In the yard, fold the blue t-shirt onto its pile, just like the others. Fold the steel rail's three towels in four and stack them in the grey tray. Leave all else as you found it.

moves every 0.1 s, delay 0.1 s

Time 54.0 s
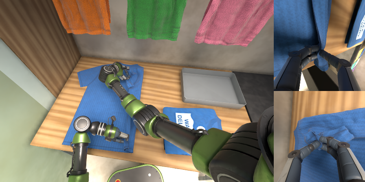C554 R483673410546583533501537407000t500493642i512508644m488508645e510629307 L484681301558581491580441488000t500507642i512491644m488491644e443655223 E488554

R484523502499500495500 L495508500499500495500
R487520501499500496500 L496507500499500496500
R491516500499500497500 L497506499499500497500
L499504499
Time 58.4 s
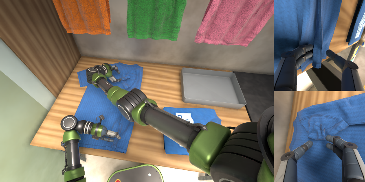C554 R468674410551580531503535406034t500474646i512525647m488526647e496611314 L470681304564576490576436489035t500526645i512475647m488475647e444656228 E488554

R511492484500502506500 L501498499501499503500
R518489473500504510500 L502496499501500505500
R523484465501506513500 L502494499501500507500
R525483460501508516500 L503493499501500509500
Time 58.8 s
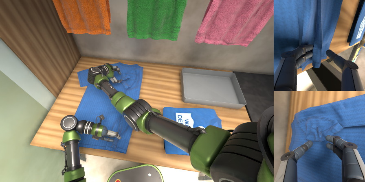C554 R471672404546583530498535406034t500474646i512525647m488526647e502621309 L470681303561579491578438488035t500526645i512475647m488475647e445656227 E488554

R525482460501510519500 L503492499502500511500
R520485466501511522500 L504491499502500512500
R513489477501511523500 L505490499502500512500
R505494488501512523500 L505489499502500512500
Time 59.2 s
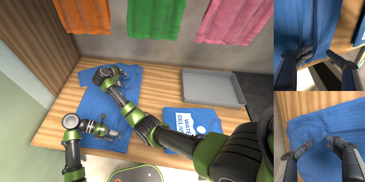C554 R477667393530591528481534408034t500474646i512525647m488526647e513636298 L470679304551586493585448487035t500526645i512475647m488475647e444656227 E488554

R497499496501512522500 L507488499502500511500
R490502501502513522500 L507488498501500511500
R485504502502513522500 L508488498501500511500
R483503503502513522500 L508489498501500511500
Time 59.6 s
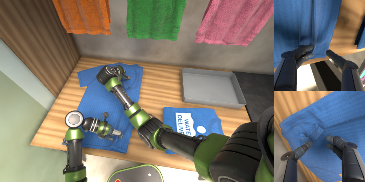C554 R476667391510596527461529412034t500474646i512525647m488526647e517639296 L472675303540592494591460486035t500526645i512475647m488475647e443656227 E488554

R483502503502513522500 L507491498502500510500
R485501504502513522500 L505494498502500508500
R486499505502513522500 L504496498
R488497505502514522500 L503498498501501503500
